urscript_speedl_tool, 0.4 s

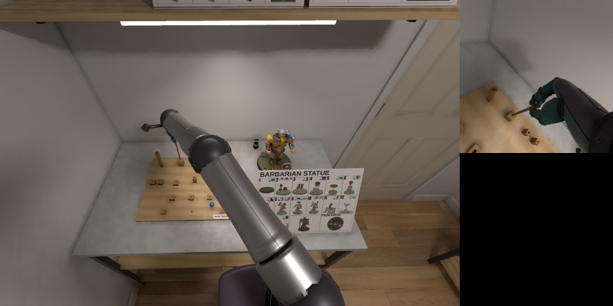R -265 693 702, 0 100 0, -29 0 96, 4, tips 15 37 124, 24 55 126, 6 57 125, -10 40 61, -21 39 55. Base. Camera 899, 0 75 66, 100 0 0

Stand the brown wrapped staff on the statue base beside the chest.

speedl(in_tool([-0.001, -0.001, -0.086, 0.00, 0.00, 0.00]), a=5)
rq_move(255)
set_thumb([0.000, 0.000, 0.000])
set_index([0.000, 0.000, 0.000])
set_middle([0.000, 0.000, 0.000])
set_ring([0.000, 0.002, -0.006])
set_little([-0.002, 0.002, -0.007])
set_base([0.000, 0.000, 0.000])
